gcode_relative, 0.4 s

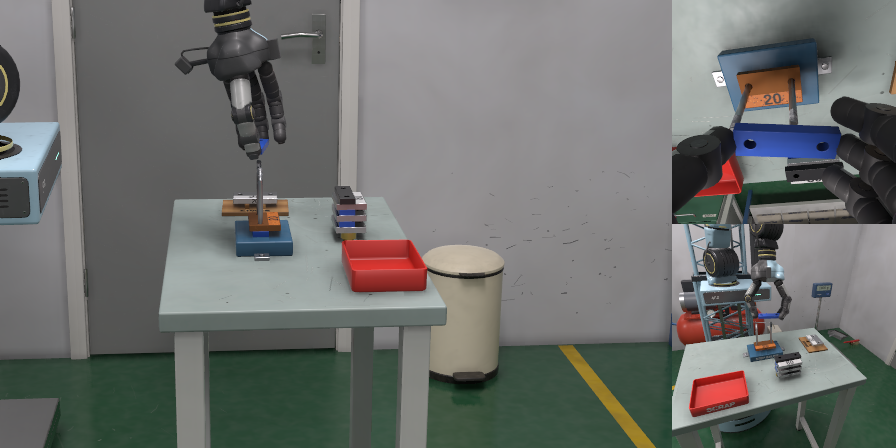R 494 118 174, 20 -4 -98, 22 97 0, 76, tips 0 -49 176, 30 43 178, 0 50 178, -30 44 178. Camera 360 -1657 533, 14 95 -27, 99 -14 1

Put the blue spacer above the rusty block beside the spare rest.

G91 G1 X1.0 Y55.3 Z-19.9 A0.1 B0.0 C-21.6 S60.5
